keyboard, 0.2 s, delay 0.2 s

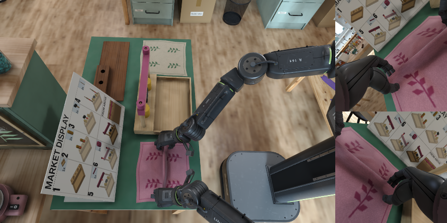R 23 871 289, -1 100 -1, -100 0 3, 26, tips 13 19 105, 20 58 106, 5 57 105, -8 34 55, -18 33 50. L 18 872 95, 0 100 0, 100 0 -2, 27, tips 12 -20 104, 20 -59 105, 5 -59 105, -8 -33 56, -18 -33 50. Base. Camera 1644, 4 88 47, 100 -4 0

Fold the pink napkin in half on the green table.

R> d3 x15 thumb 0 3 0 index 0 -3 1 middle 0 -3 0 L> d2 x12 thumb 0 -2 0 index 0 2 0 middle 0 2 0
